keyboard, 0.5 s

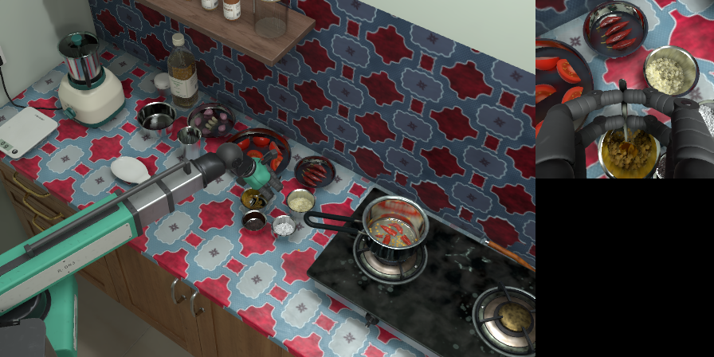R 16 1620 1294, 48 83 27, 45 2 -89, 0, tips 18 -9 129, 18 6 129, -18 9 130, -18 -8 131. Camera 2481, 0 78 63, 100 0 0

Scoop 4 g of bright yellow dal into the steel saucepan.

> d1 w1
